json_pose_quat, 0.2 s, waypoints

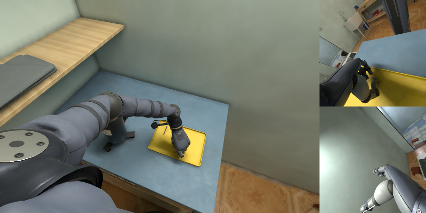R 428 -342 1634, 94 33 -6, 31 -93 -20, 96, tips 15 -12 123, 21 106 124, 4 106 125, -13 107 122, -28 104 102. L 456 139 841, 0 0 -100, 57 82 0, 11, tips 18 -28 106, 17 -66 108, 7 -43 74, -10 -40 66, -21 -39 60. Base. Head 31 50. Camera 116 40 1599, 55 33 -76, 51 -86 0
{"right": {"position": [0.428, -0.342, 1.634], "rotation": [0.184, -0.725, -0.047, -0.662], "gripper": 0.096, "thumb": [0.015, -0.012, 0.123], "index": [0.021, 0.106, 0.124], "middle": [0.004, 0.106, 0.125], "ring": [-0.013, 0.107, 0.122], "little": [-0.028, 0.104, 0.102]}, "left": {"position": [0.456, 0.139, 0.841], "rotation": [0.002, 0.301, 0.954, 0.001], "gripper": 0.011, "thumb": [0.018, -0.028, 0.106], "index": [0.017, -0.066, 0.108], "middle": [0.007, -0.043, 0.074], "ring": [-0.010, -0.040, 0.066], "little": [-0.021, -0.039, 0.060]}, "base": [0.000, 0.000, 0.000], "head": [0.539, 0.869]}

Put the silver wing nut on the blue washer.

{"right": {"position": [0.428, -0.342, 1.633]}, "left": {"position": [0.456, 0.139, 0.822], "rotation": [-0.003, 0.296, 0.955, 0.002], "gripper": 0.012, "index": [0.017, -0.067, 0.108], "middle": [0.006, -0.043, 0.074], "little": [-0.021, -0.040, 0.059]}, "head": [0.537, 0.869]}
